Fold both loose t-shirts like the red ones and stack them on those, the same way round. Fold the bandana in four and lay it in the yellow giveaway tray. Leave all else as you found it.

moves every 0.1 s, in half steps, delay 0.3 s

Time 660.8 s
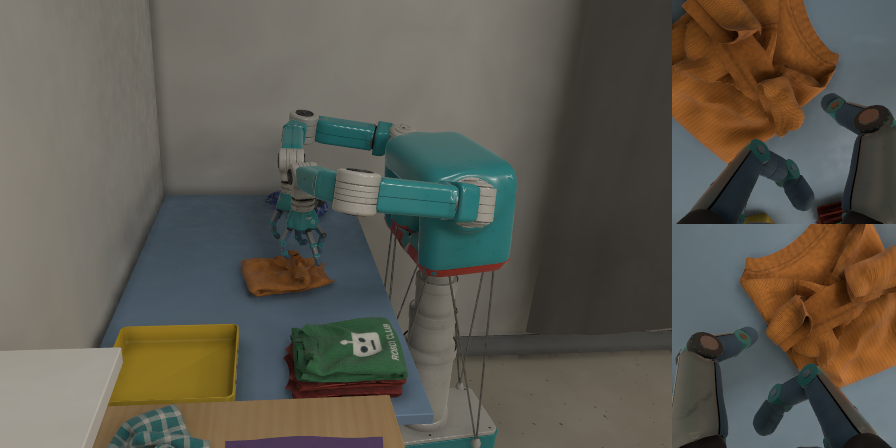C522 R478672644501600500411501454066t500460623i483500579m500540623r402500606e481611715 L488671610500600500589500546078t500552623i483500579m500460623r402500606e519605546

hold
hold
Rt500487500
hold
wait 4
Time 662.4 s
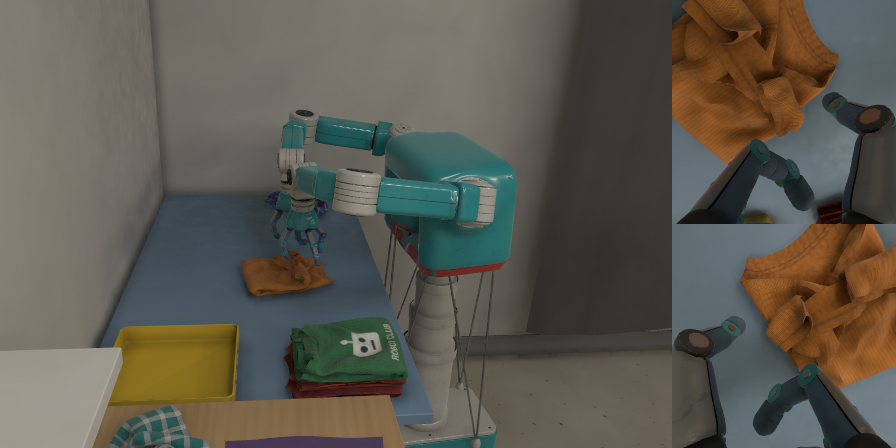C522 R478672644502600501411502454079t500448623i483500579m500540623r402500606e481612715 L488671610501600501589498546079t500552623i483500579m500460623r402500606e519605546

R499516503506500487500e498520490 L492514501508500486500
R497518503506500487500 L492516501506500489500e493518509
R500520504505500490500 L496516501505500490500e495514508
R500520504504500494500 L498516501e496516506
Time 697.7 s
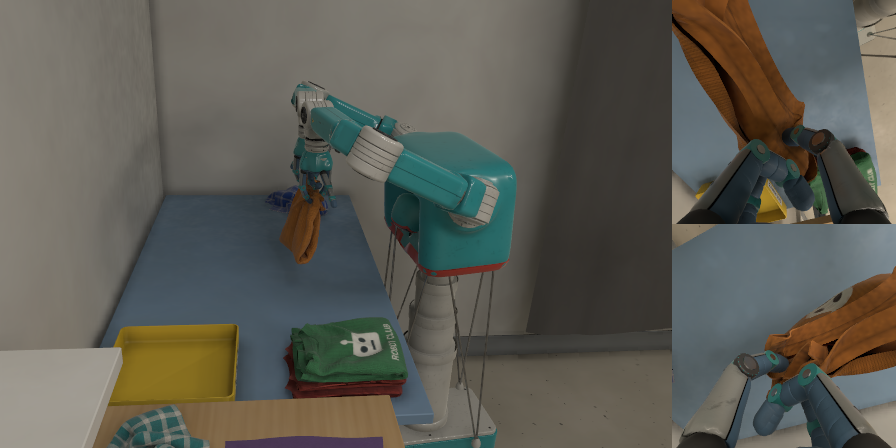C522 R491630645500600500413501451004t500496620i483500579m500513625r402500606e488587716 L498629611500600500587500549007t500506622i483500579m500485625r402500606e528581546

R535478508 L535476508
R521486505 L523486504
hold
hold
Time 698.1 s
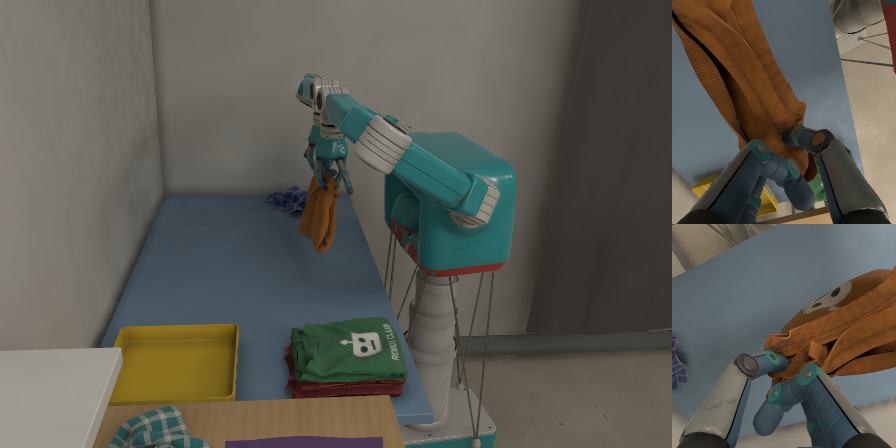C522 R499624646500600501413500451004t500496620i483500579m500513625r402500606e490583716 L506623613500600500587500550007t500506622i483500579m500485625r402500606e531578546

hold
hold
hold
hold
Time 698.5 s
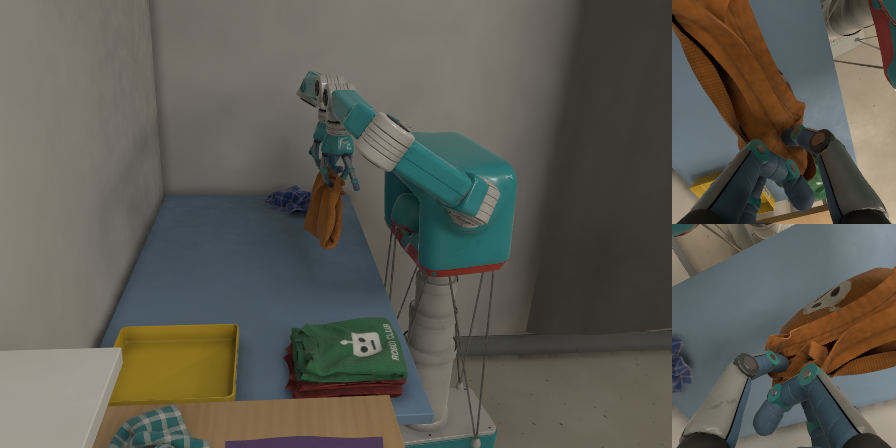C522 R502623647500600501413501451004t500496620i483500579m500513625r402500606e490582717 L509622614500600500587500550007t500506622i483500579m500485625r402500606e531577546

B499500500
B491500500
B479500500
B472500500
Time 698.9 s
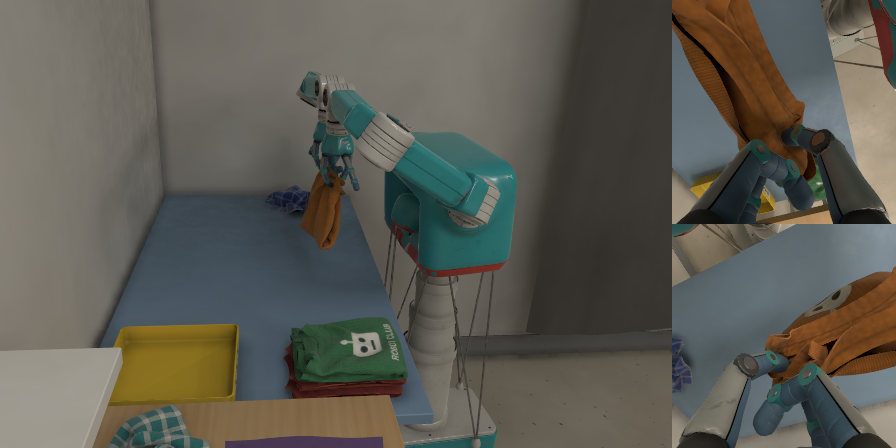C522 R502623647500600501413501451004t500496620i483500579m500513625r402500606e490582717 L509622614500600500587500550007t500506622i483500579m500485625r402500606e532577546

B475500499
B487500500
B496500503
B499500509
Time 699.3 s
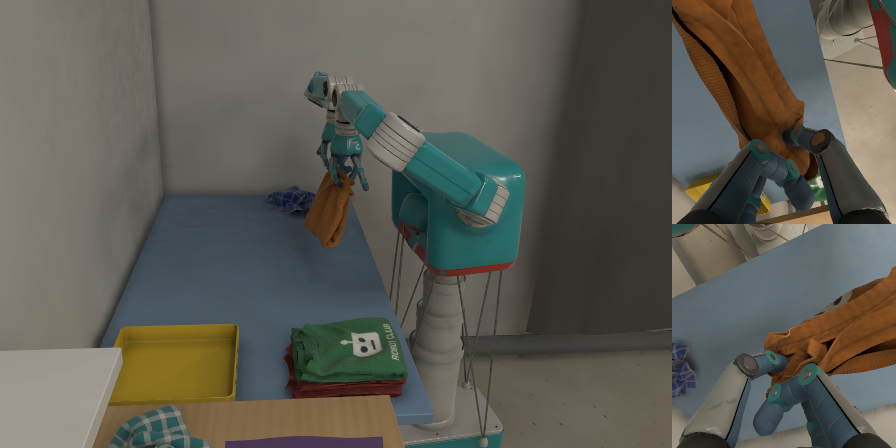C522 R512622649500600501413500451004t500496620i483500579m500513625r402500606e500582719 L519621616500600500587500549007t500506622i483500579m500485625r402500606e541577548

B500500517
B500501525
R504498499500498500500 B500501532
L499498498 B500502539
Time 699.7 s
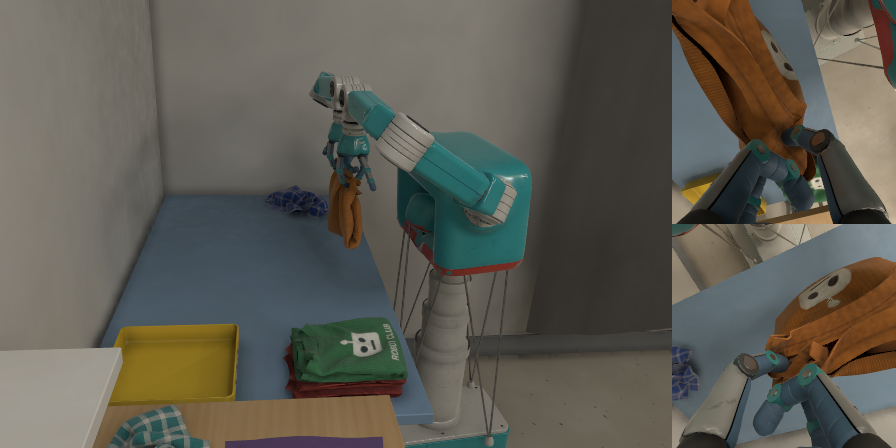C522 R512623648501600501413501450004t500496620i483500579m500513625r402500606e500582717 L519622615500600500586500551007t500506622i483500579m500485625r402500606e544577547

B500503543
B500505548
B501506553
B501508558
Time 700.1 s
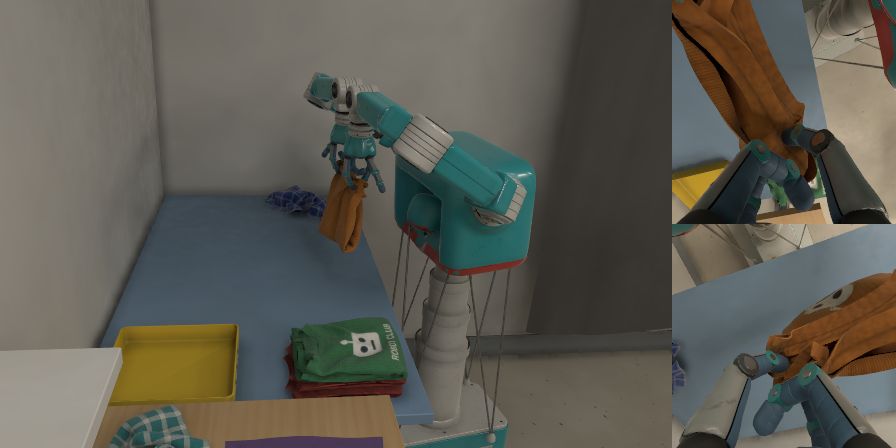C522 R513623641500600501419501441004t500496620i483500579m500513625r402500606e493582707 L524622608500600500581500559007t500506622i483500579m500485625r402500606e556577543

R499498498 L501498497 B500510563
B500512566
B501514572
B502517577
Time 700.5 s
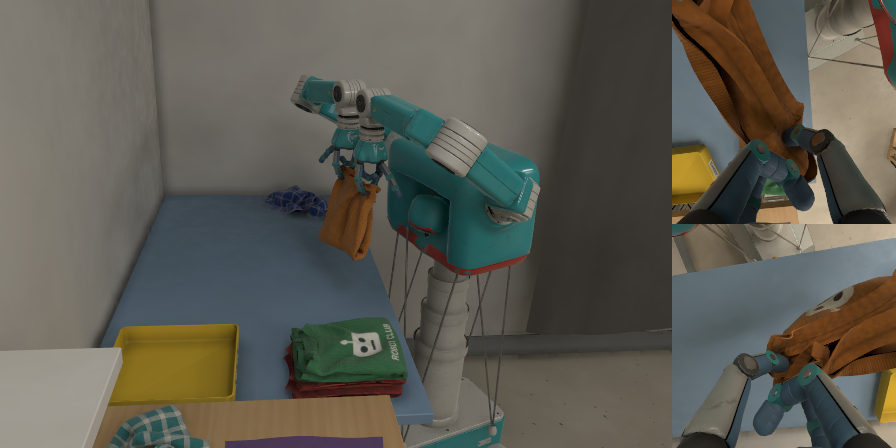C522 R515623628500600501430501429003t500496620i483500579m500513625r402500606e484583690 L531622598500600500570500572007t500506622i483500579m500486625r402500606e574577539

R501498497 B503519579
B504521577
L500498500 B504524574
B503527572
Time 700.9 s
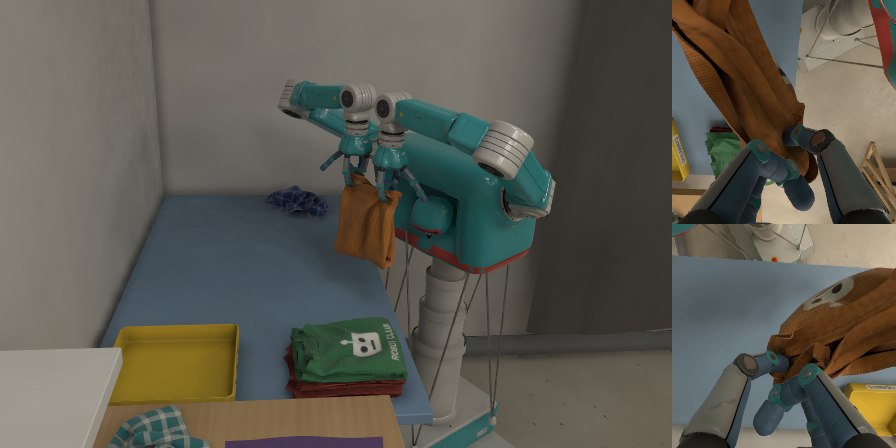C522 R520623615500600501445501417003t500496620i483500579m500513625r402500606e478582672 L542622589500600500555500584007t500506622i483500579m500486625r402500606e593577538

B503530570
B503533574
B503535570
B502538563
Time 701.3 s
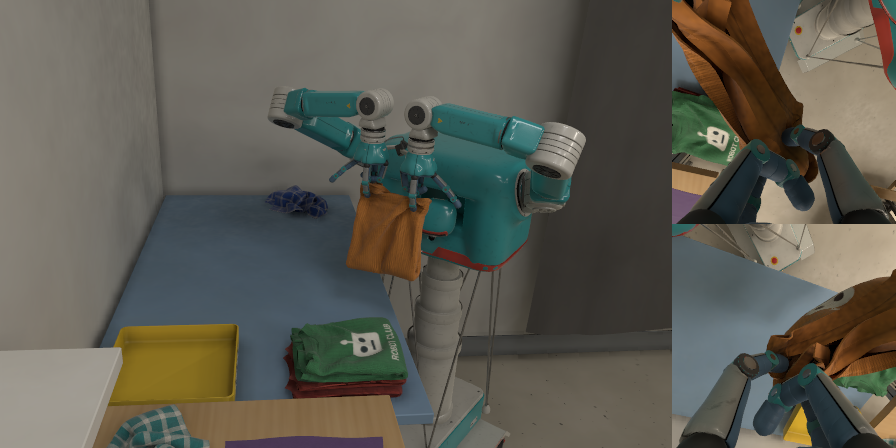C522 R531623596500600501471501404003t500496620i483500579m500513625r402500606e475582634 L559622577500600500529500596007t500506622i483500579m500486625r402500606e626577544

B502541558
B501544556
R502498499 B501547554
B500549552
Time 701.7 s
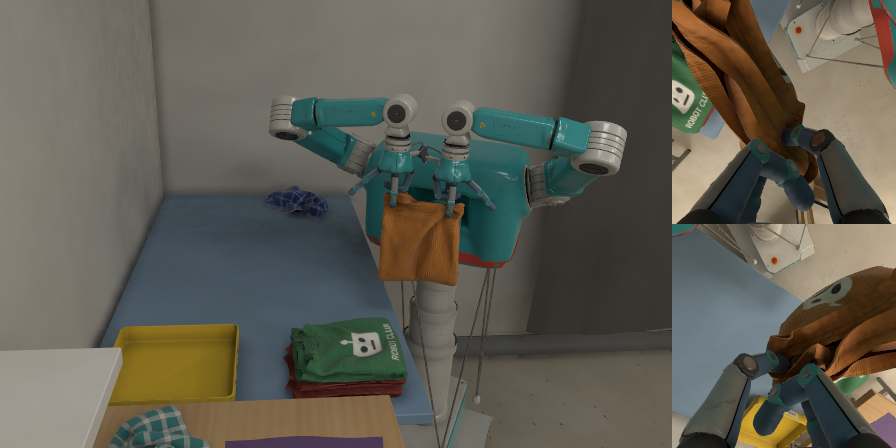C522 R545623581500600501497501400003t500496620i483500579m500513625r402500606e480582603 L577622570500600500503500600007t500506622i483500579m500486625r402500606e649577555

B500552547
L502498499 B500554541
B499556536
B499559531
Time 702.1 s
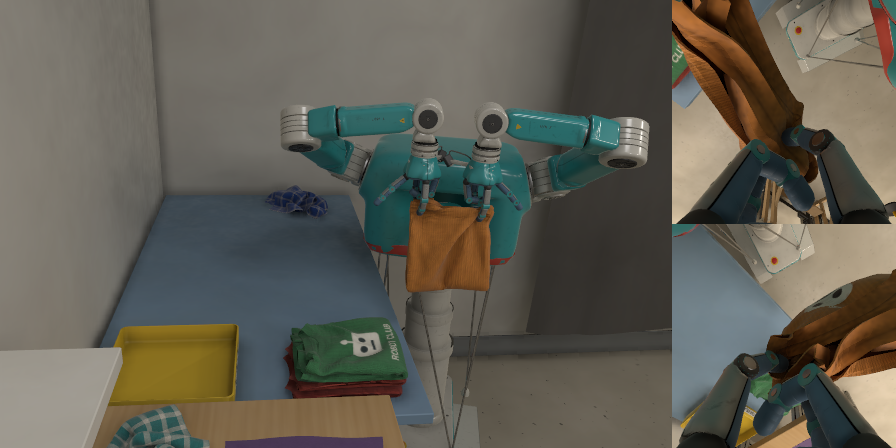C522 R559623571500600501519501402003t500496620i483500579m500513625r402500606e491582579 L593622567500600500481500598007t500506622i483500579m500486625r402500606e666577568

B499561525
B498563519
B497564513
B497566507
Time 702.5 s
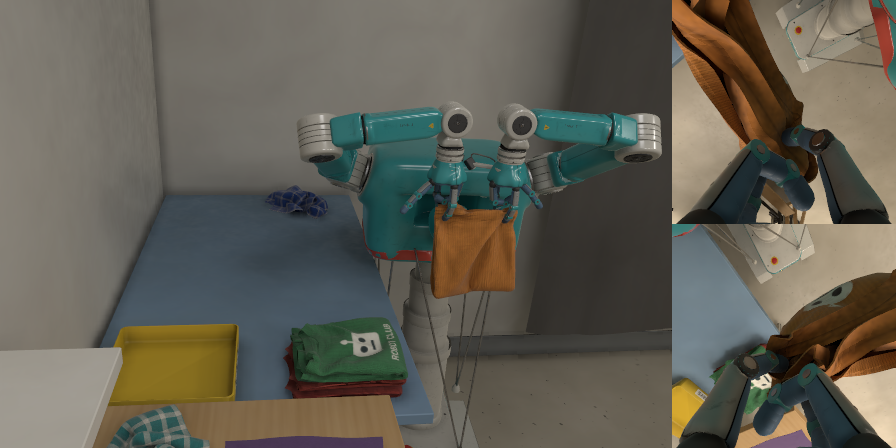C522 R571623565499600501535501406003t500496620i483500579m500513625r402500606e502582562 L605622566500600500465500594007t500506622i483500579m500486625r402500606e677577579

B496566510
B496566514
B496566519
B500566517
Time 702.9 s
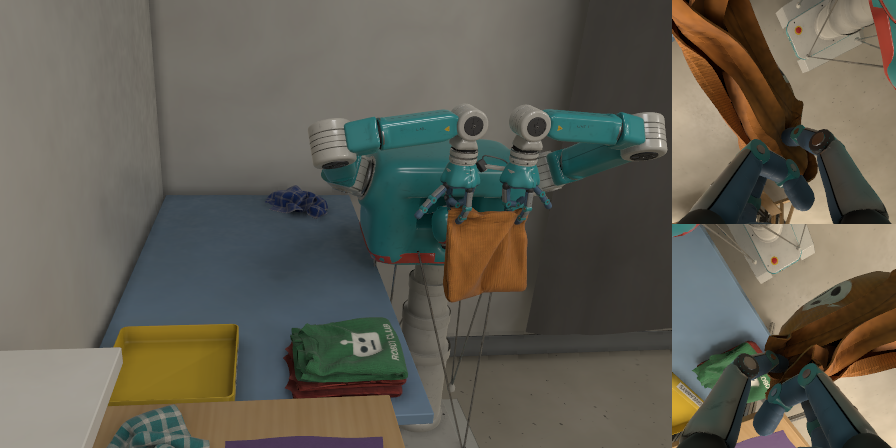C522 R575623563499600501540501408003t500496620i483500579m500513625r402500606e504582559 L609622566500600500460500592007t500506622i483500579m500486625r402500606e678577582

B509567512
B522567490
B533566478
L494498496 B542565477
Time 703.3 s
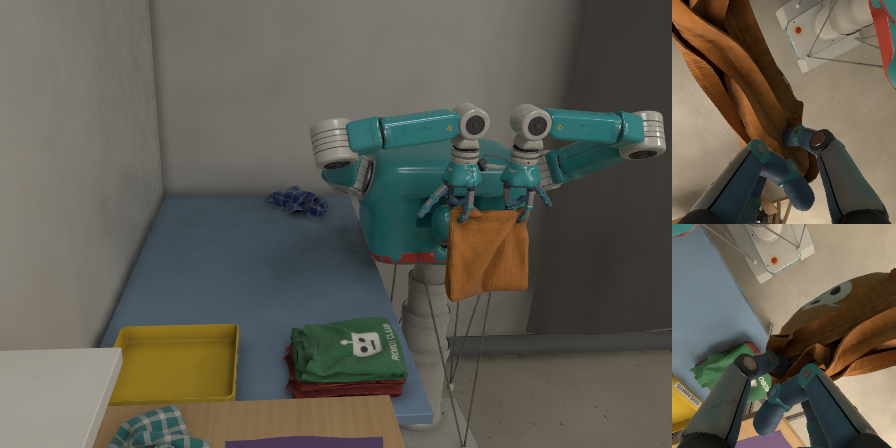C522 R578622563500600500544501410003t500496620i483500579m500513625r402500606e508582555 L612621568500600500456500590007t500506622i483500579m500486625r402500606e681577586

B552564477
B559563477
B564562477
R497498499 B567561477
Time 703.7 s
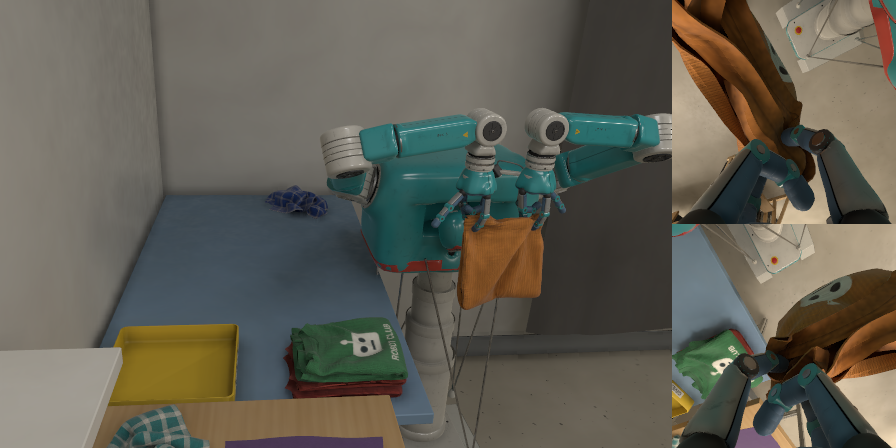C522 R582623550499600500546501411003t500496620i483500579m500513625r402500606e513582540 L616622555500600500454500589007t500506622i483500579m500486625r402500606e685577575

B570560477
B568559476
B566558476
B560557476
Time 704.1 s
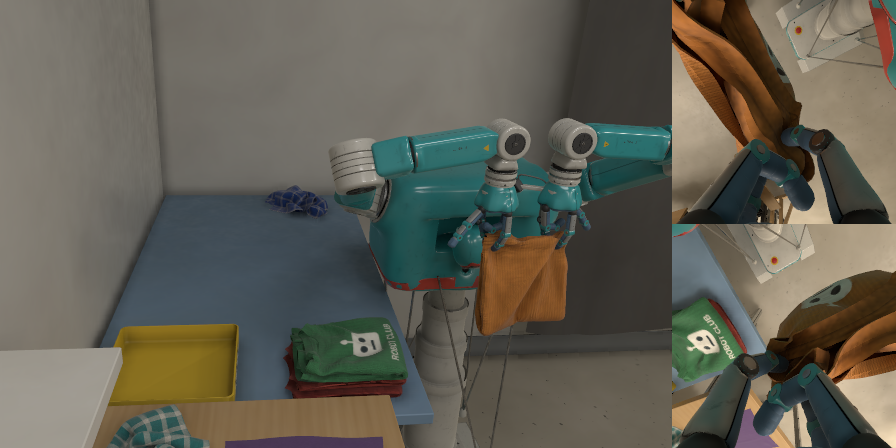C522 R587623524499600500546501411003t500496620i483500579m500513625r402500606e517582515 L621621530500600500454500589007t500506622i483500579m500486625r402500606e689577550

B553556476
B544555476
B533555476
B522555476
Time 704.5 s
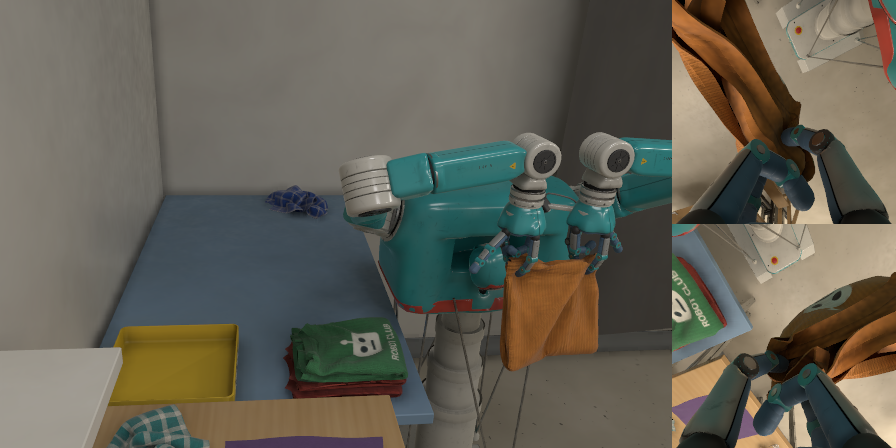C522 R592623495499600501546501411003t500496620i483500579m500513625r402500606e523582484 L626622501500600500454500589007t500506622i483500579m500486625r402500606e695577519

B511555475
B505555471
B501553482
B501551496
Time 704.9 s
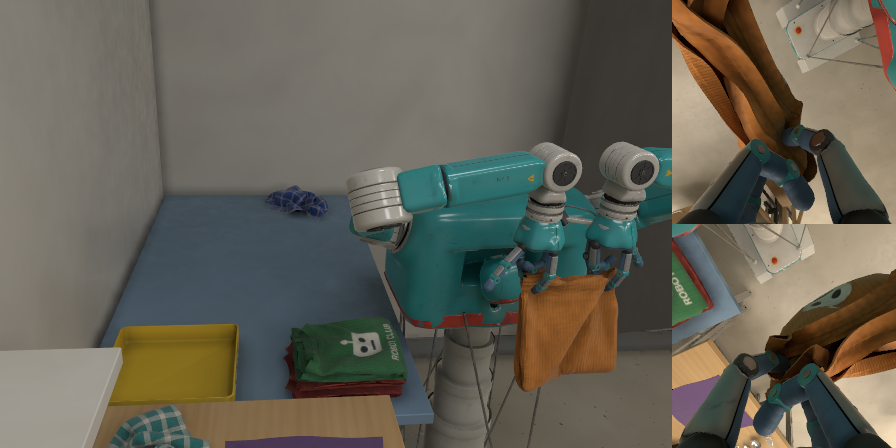C522 R594623484499600501546501411003t500496620i483500579m500513625r402500606e524582476 L628622490500600500454500589007t500506622i483500579m500486625r402500606e696577511

B502550483
B502551464
B500550449
L494498502 B498548453
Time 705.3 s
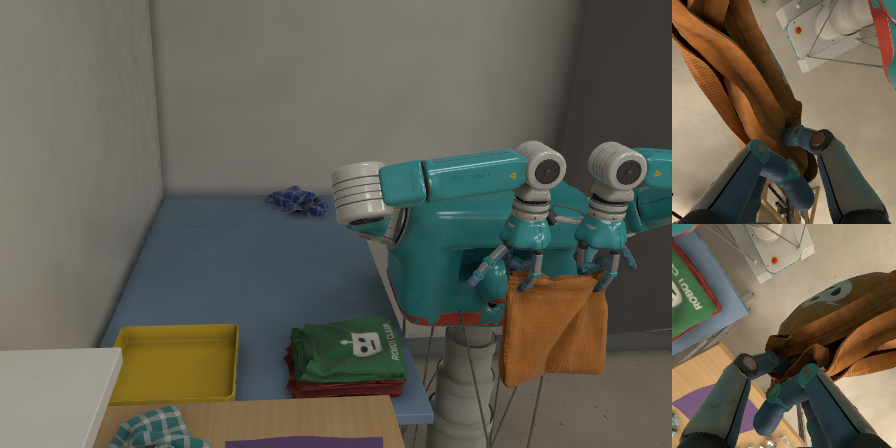C522 R590623485499600501540501408003t500496620i483500579m500513625r402500606e518582482 L624622488500600500460500592007t500506622i483500579m500486625r402500606e693577503

B498545462
L504498499 B498543454
R498498501 B498542432
B496540428
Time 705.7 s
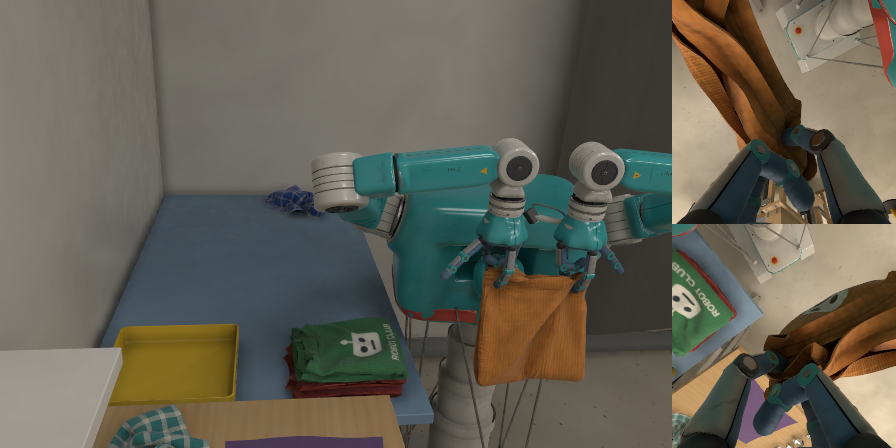C522 R578622489500600501525501403003t500496620i483500579m500513625r402500606e507582496 L612622487500600500475500597007t500506622i483500579m500486625r402500606e683577490

R498498501500502500500 L498496501500502500500 B494536429
R503498501 B494533430
B494530434
B495527427
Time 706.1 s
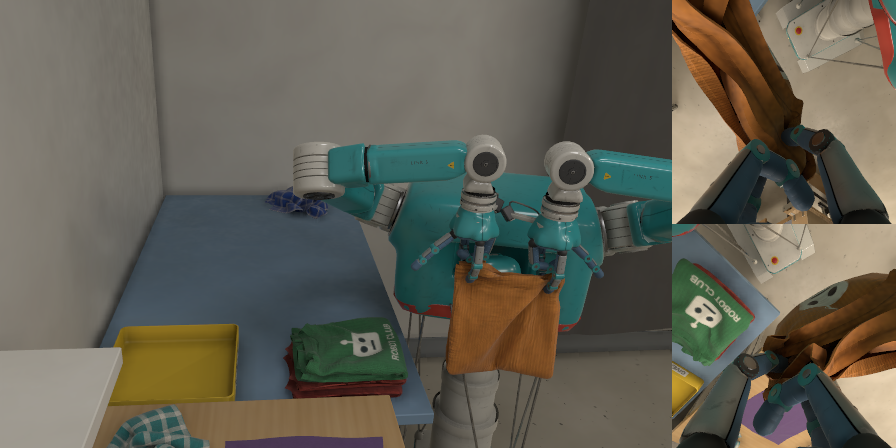C522 R566623494500600501508501400003t500496620i483500579m500513625r402500606e498582512 L599622486500600500492500600007t500506622i483500579m500486625r402500606e670577478

B495525423
B496522423
B496518424
R500498500 B497516422
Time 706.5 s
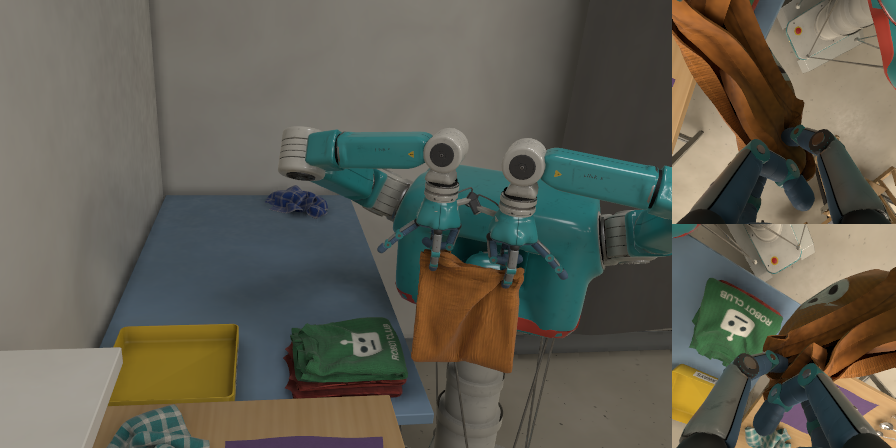C522 R551623507500600501481501402003t500496620i483500579m500513625r402500606e489582546 L581621490500600500518500598007t500506622i483500579m500486625r402500606e644577463

L498498501 B498513421
B499510423
B499508424
B500505429
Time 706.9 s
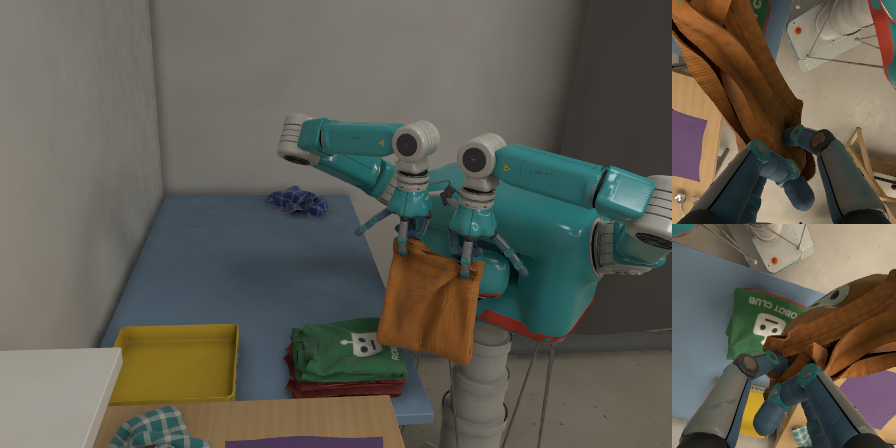C522 R540623521500600501459501409003t500496620i483500579m500513625r402500606e489582572 L565621498500600500541500591007t500506622i483500579m500486625r402500606e621577457

B501503436
B501500442
B502499446
B502497453
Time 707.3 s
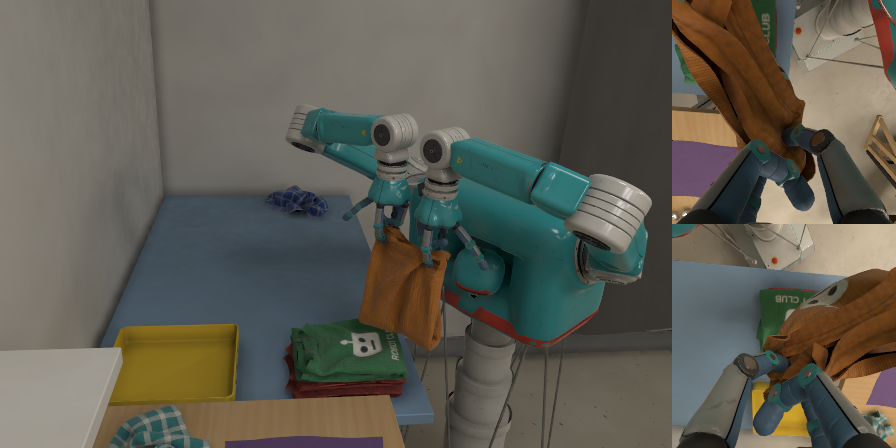C522 R533623534500600501442501418003t500496620i483500579m500513625r402500606e492582591 L554621506500600500557500582006t500506622i483500579m500486625r402500606e604577455

B502495460
L502498499 B501493468
B501492477
R502496499 B501491483
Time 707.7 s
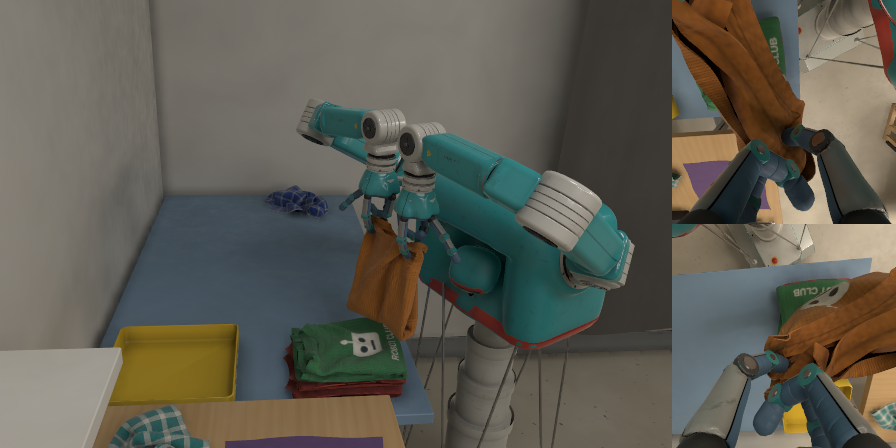C522 R529623544500600501430501428003t500496620i483500579m500513625r402500606e498582607 L545621514500600500569500572006t500506622i483500579m500486625r402500606e586577456

B501490492
hold
hold
hold
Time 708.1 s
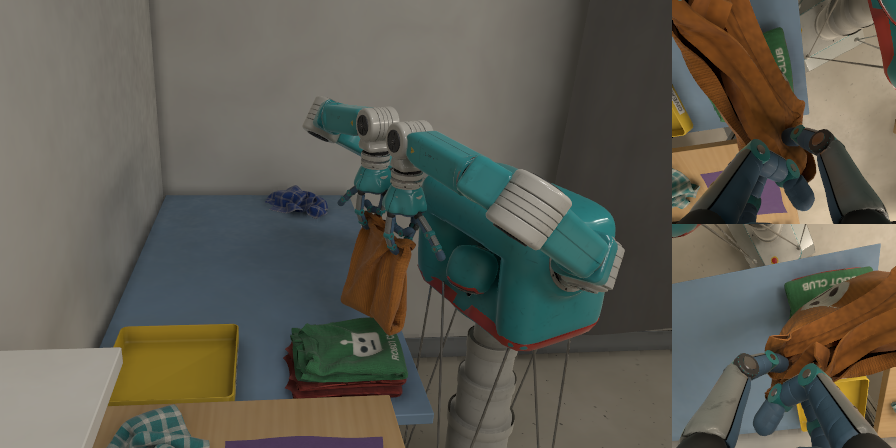C522 R527623549501600501425501434003t500496620i483500579m500513625r402500606e501582615 L541622518500600500575500566006t500506622i483500579m500486625r402500606e578577457

L502498499
hold
hold
hold
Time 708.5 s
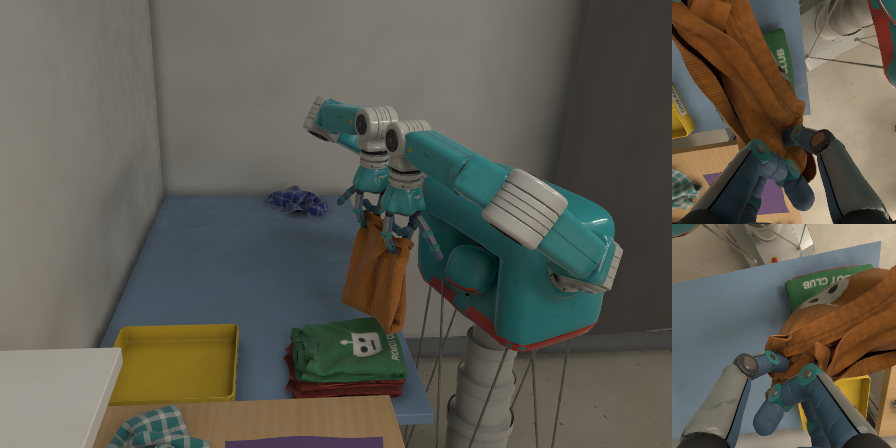C522 R526623549500600501425501434003t500496620i483500579m500513625r402500606e501582615 L540622518500600500575500566006t500506622i483500579m500486625r402500606e576577457

B500500500
hold
hold
hold
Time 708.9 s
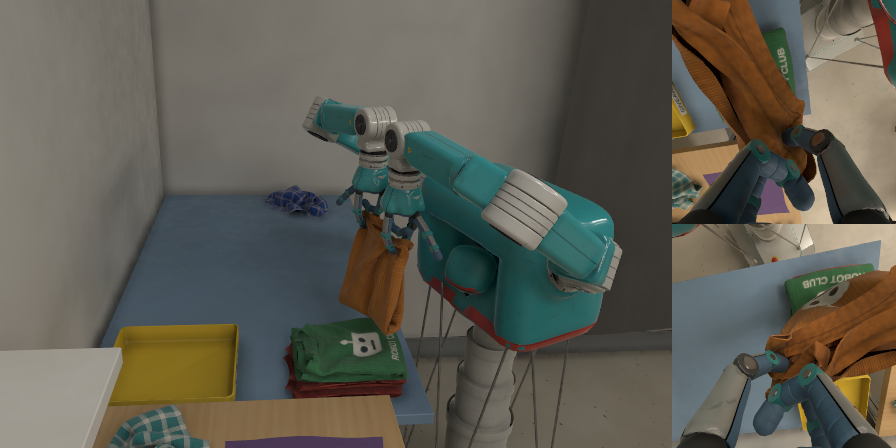C522 R526623549500600501425501434003t500496620i483500579m500513625r402500606e500582615 L540622518500600500575500566006t500506622i483500579m500486625r402500606e576577456

hold
hold
hold
hold
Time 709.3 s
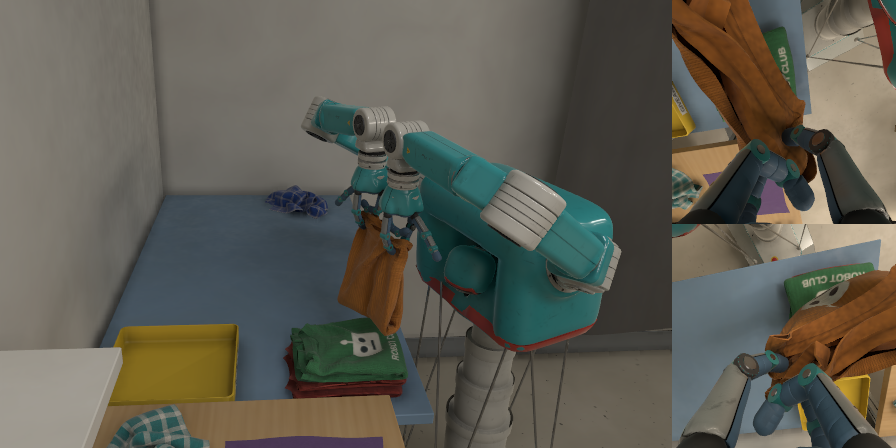C522 R526622549500600501425501434003t500496620i483500579m500513625r402500606e500582615 L540622518500600500575500566006t500506622i483500579m500486625r402500606e576577456

hold
hold
hold
hold
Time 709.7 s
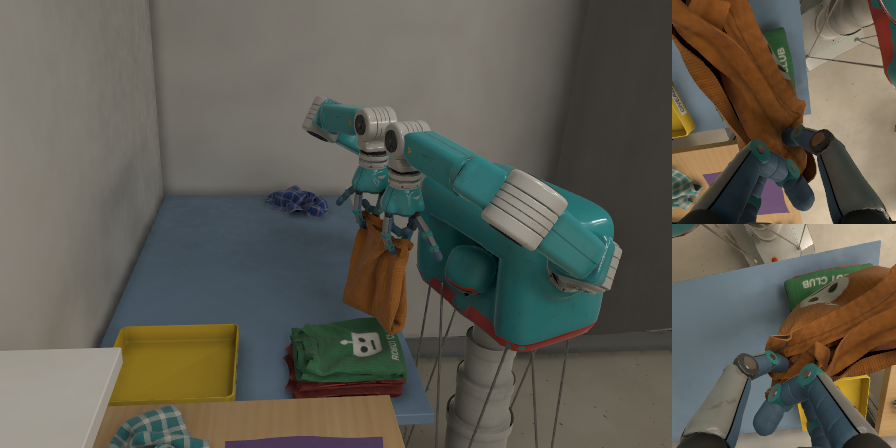C522 R526623549500600501425501434003t500496620i483500579m500513625r402500606e500582615 L540622518500600500575500566006t500506622i483500579m500486625r402500606e576577456

R508498499501502497500 L506498498501502497500
R517502493500504496500 L512502493500504496500
R522504489502506493500 L517504489501506491500
R526504490501508491500 L520504486502508489500
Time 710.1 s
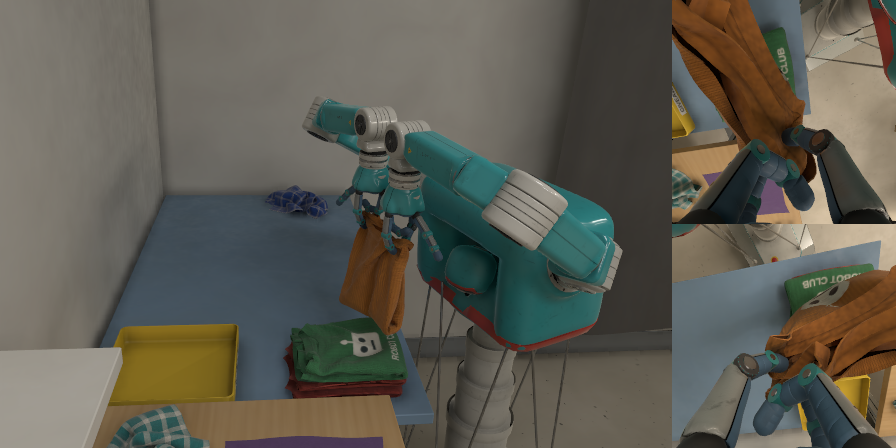C522 R526623549500600501425501434003t500496620i483500579m500513625r402500606e500582615 L540622518500600500575500566006t500506622i483500579m500486625r402500606e576577456

R530504488502508489500 L521504483502508489500
R533506485501508487500 L524506484502510489500
R535508484501508487500 L525506482502510489500
R537508484503508486500 L527506481503510486500
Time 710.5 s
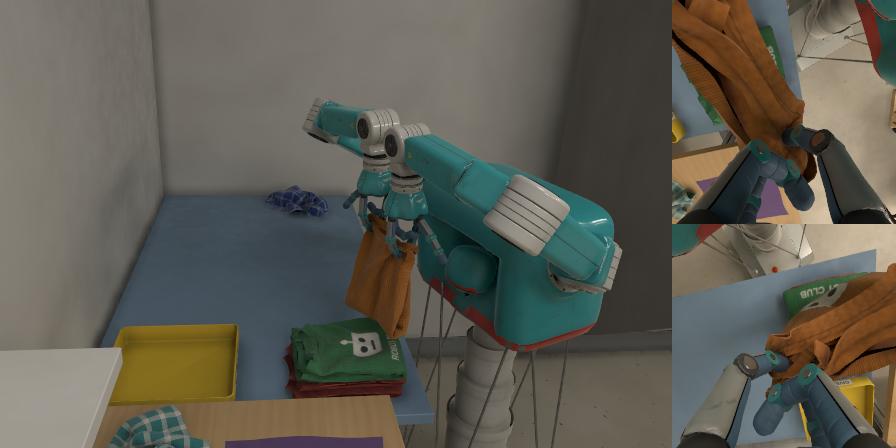C522 R530624547506600502422505438003t500496620i483500579m500513625r402500606e501583612 L543623516506600501578494563006t500506622i483500579m500486625r402500606e577579454

R535506484504510488500 L527506481503508486500
R535506484504510488500 L525506482504508488500
R531506486502508489500 L524506484502508489500
R528504489502506489500 L520506486503508490500
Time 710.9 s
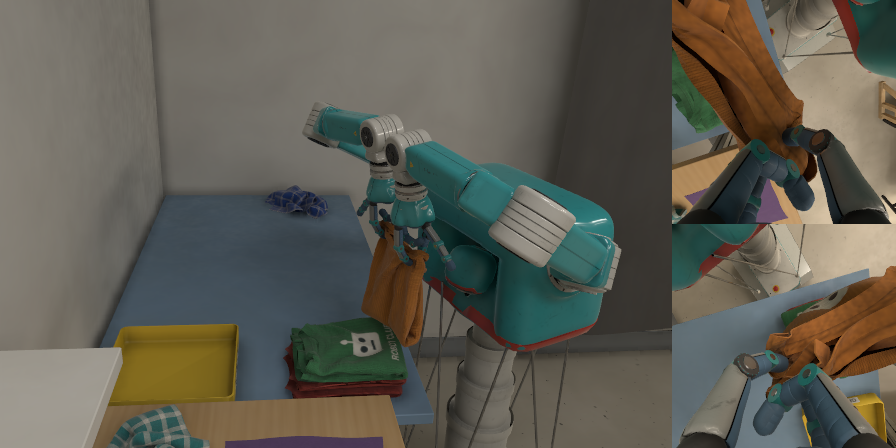C522 R539626543517599503419516444003t500496620i483500579m500513625r402500606e501585607 L549625511517599503581485556006t500506622i483500579m500486625r402500606e579583449

R522502491501506491500 L517504489503506492500
R519502493502504493500 L513502490502504493500
R513500495501502497500 L509500495500502496500
hold
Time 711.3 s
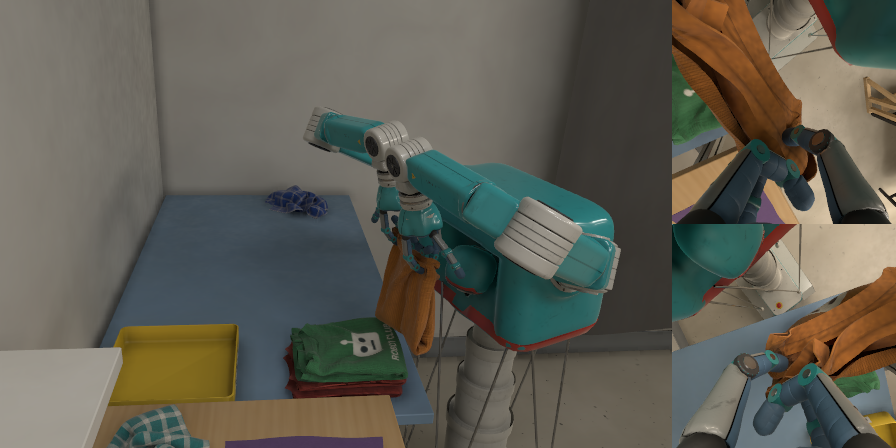C522 R544627541524597504417523448003t500496620i483500579m500513625r402500606e501586604 L553627508524597503583478552006t500506622i483500579m500486625r402500606e580585447

L503496501
R501498502
hold
hold
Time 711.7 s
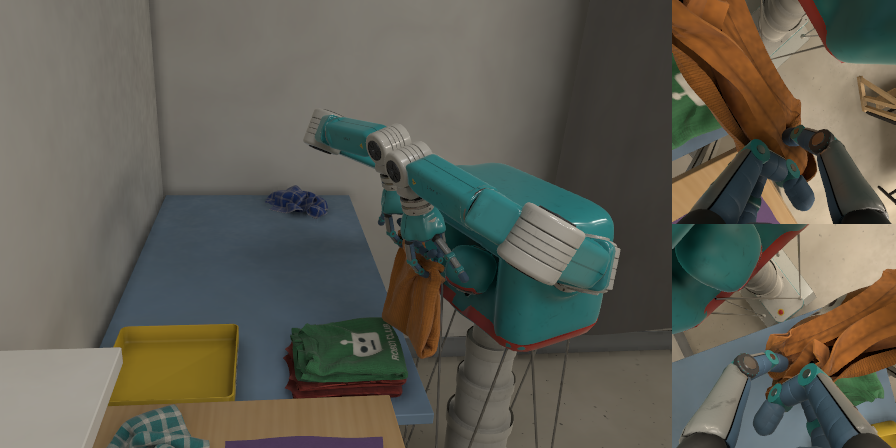C522 R547628539527596504417525450003t500496621i483500579m500513625r402500606e502587602 L555627507527596504583474550006t500506622i483500579m500486625r402500606e580586446

hold
hold
hold
R510504509 L510504509
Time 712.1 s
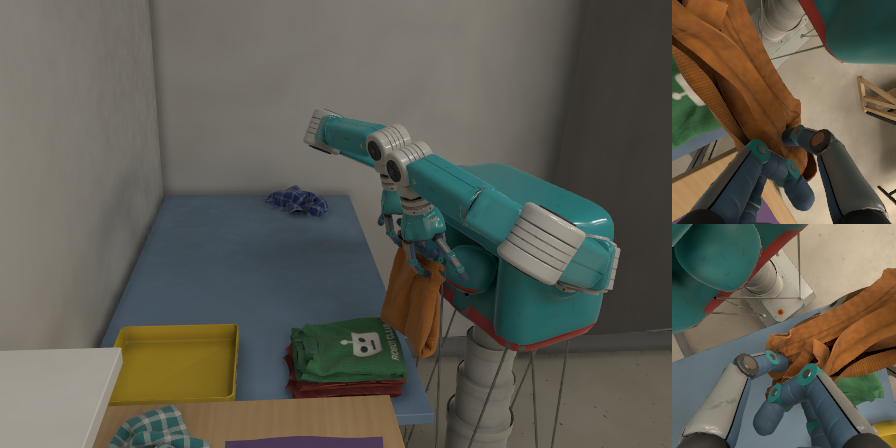C522 R547628539527596504417525450003t500496621i483500579m500513625r402500606e501587602 L555627507527596504583475550006t500506622i483500579m500486625r402500606e581586446

R517512517501500497500 L517512517501502497500
R519518521 L521518520
R515520518500500496500 L515520518501500497500
R512522515 L512522515
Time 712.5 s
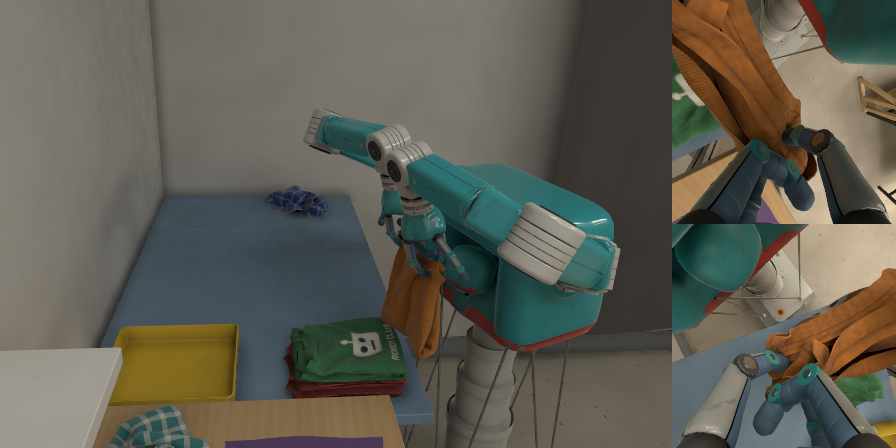C522 R547629540527596504417525450003t500496621i483500579m500513625r402500606e501587602 L555628507527596504583475550006t500506622i483500579m500486625r402500606e580586446

R508524510500500496500 L506526510500500496500
R498528505500500496500 L498530505500500496500
R485532499500500496500 L485532499500500496500
R473532496500500496500 L473530496500500496500
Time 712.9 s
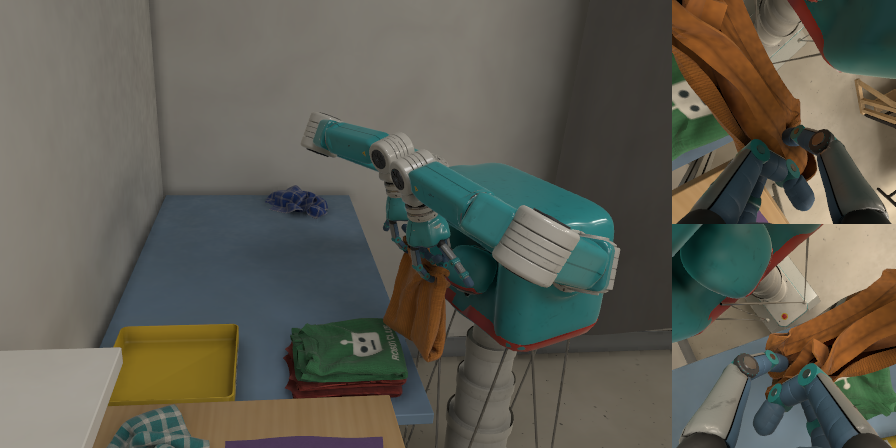C522 R550634544530595504418528450003t500496621i483500579m500513625r402500606e500590604 L559632511529596504583473549006t500506622i483500579m500487625r402500606e579587446

R463528493500500496500 L465528492500500496500
R458522493500500496500 L460524490500500496500
R456516491500500496500e493516509 L458518491500500496500
R451514489500500496500 L451514489500500496500
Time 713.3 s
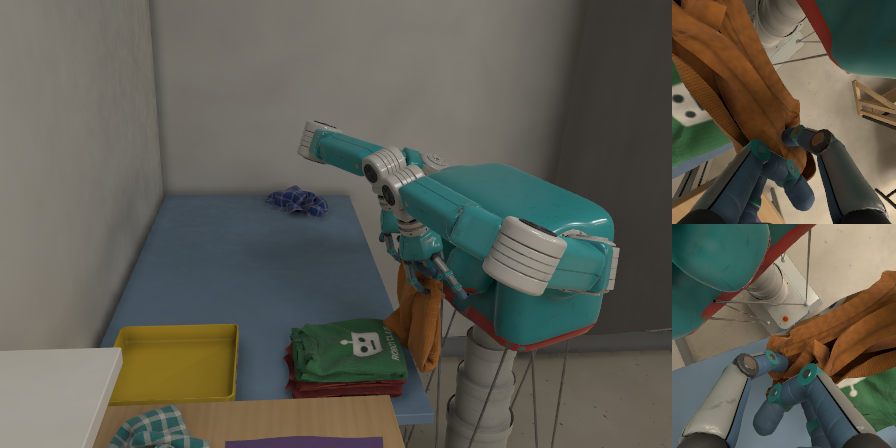C522 R546641544534594505419531451003t500496621i483500579m500513625r402500606e496597606 L554640511533594505581469549006t500506622i483500579m500487625r402500606e574593447

R448512488500500496500 L448512488500500496500
R448514488500500496500 L450514487500500496500e478512519
R450518487500500496500 L451518489500500496500
R453520488501500497500 L453520488500500496500
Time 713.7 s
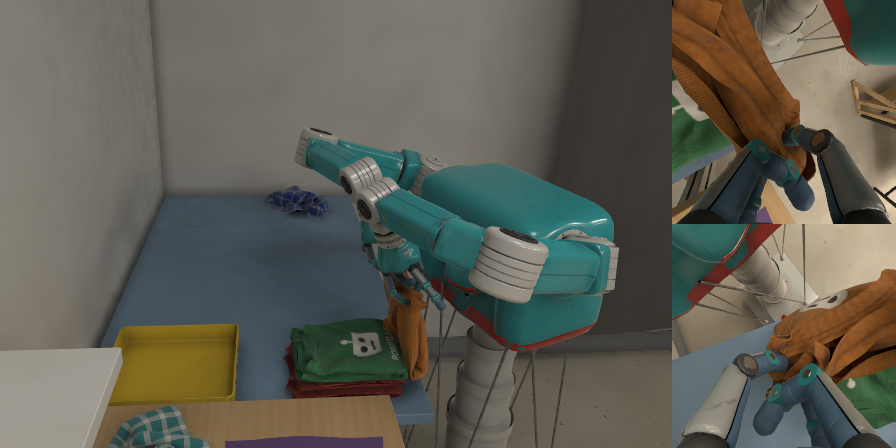C522 R536646541537593505420535451003t500496621i483500579m500513625r402500606e495601608 L544645508537593505580465549006t500506622i483500579m500487625r402500606e569598450

R453522488501500497500 L453522488
R453522488500500496500 L453524488501500497500
R455524490 L455524490500500496500
R456524491501500497500 L458526491
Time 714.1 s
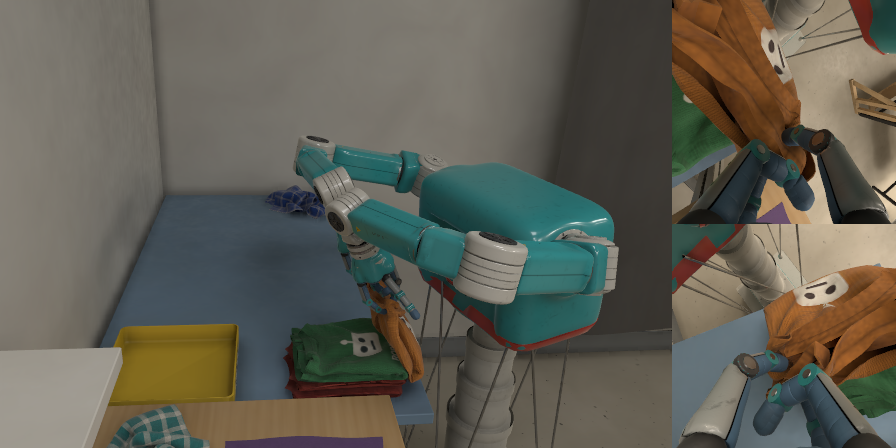C522 R526650539540592506421537451003t500496621i483500579m500513625r402500606e494605607 L534648506540591506578462549006t500506622i483500579m500487625r402500606e565600454

R458526491501500497500 L460526492499502498500
R462526491501500497500 L462526491499502498500
R465528492499500496500 L465526492501500497500
R467526492499500496500 L467526492501500497500
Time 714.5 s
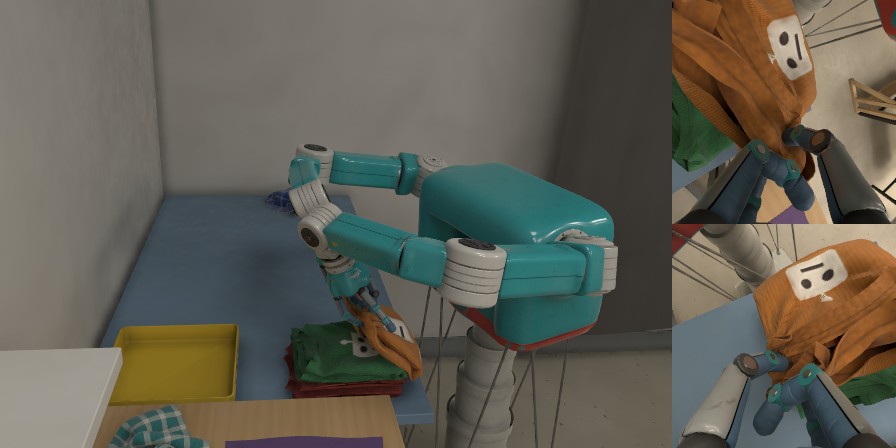C522 R515656536543590506423540451003t500496621i483500579m500513625r402500606e494611605 L523655504543590506577460549006t500506622i483500579m500487625r402500606e559606461

R469526493501500497500 L469526493499500498500
R474526495 L474526493499500498500
R477526496 L476524494
R481522495 L480522497
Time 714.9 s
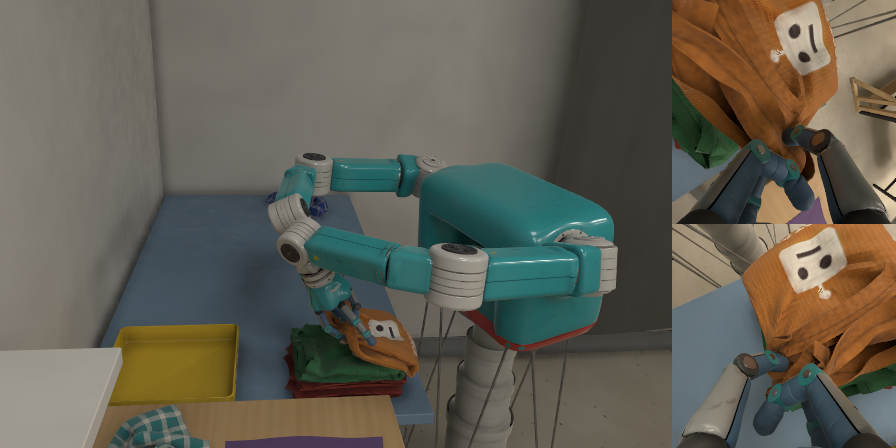C522 R507662534546589506424543451003t500496621i483500579m500513624r402500606e494616602 L515661502545589507576457548006t500506622i483500579m500487625r402500606e555611467

R483522496 L484522498
R488520496 L488520496
R490516497 L490516497
R496508500 L495508498
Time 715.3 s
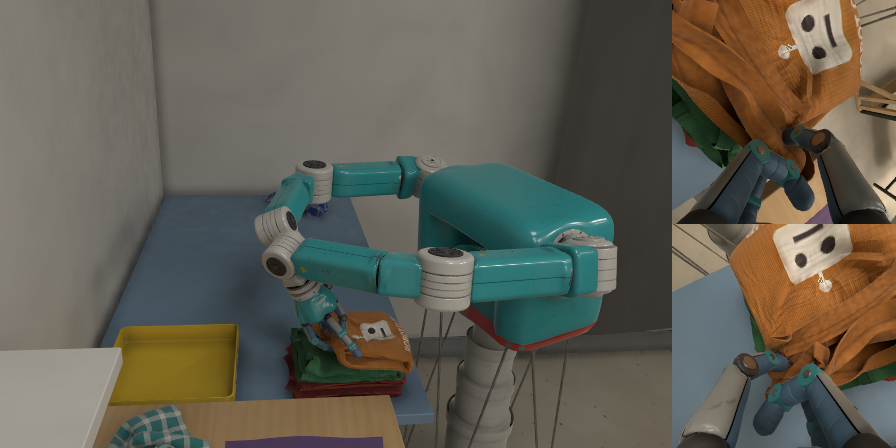C522 R502668533546589507424543451003t500496621i483500579m500513624r402500606e495619600 L510667501546588507576457548006t500506622i483500579m500487625r402500606e552616472

R498500501
hold
hold
R503496501499500498500
